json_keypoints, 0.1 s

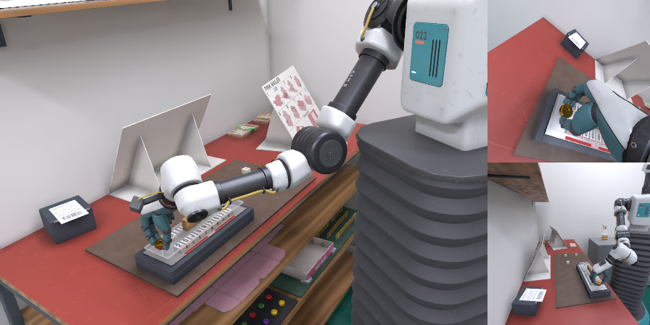R 593 -236 87, -1 0 -100, 45 -89 -1, 27, tips 16 26 124, 24 68 125, 7 68 125, -10 41 58, -22 41 52. Base. Camera 641 618 637, -28 -87 -40, -94 33 -7
{"arm": {"points": [594.1, -236.8, 207.3, 582.8, -215.5, 87.4, 604.0, -257.1, 87.1], "thumb": [15.8, 26.3, 123.8], "index": [23.9, 67.6, 125.2], "middle": [7.0, 68.4, 124.8], "ring": [-9.7, 41.2, 57.6], "little": [-22.1, 40.7, 52.3]}, "base": [0.0, 0.0, 0.000]}

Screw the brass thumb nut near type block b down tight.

{"arm": {"points": [593.5, -237.2, 207.7, 574.4, -222.5, 87.9, 610.7, -251.4, 87.5], "thumb": [15.8, 27.2, 123.7], "index": [23.8, 67.3, 125.1], "middle": [6.8, 68.1, 124.7], "ring": [-9.8, 41.2, 56.9], "little": [-21.9, 40.6, 52.4]}, "base": [-0.1, 0.1, 0.000]}
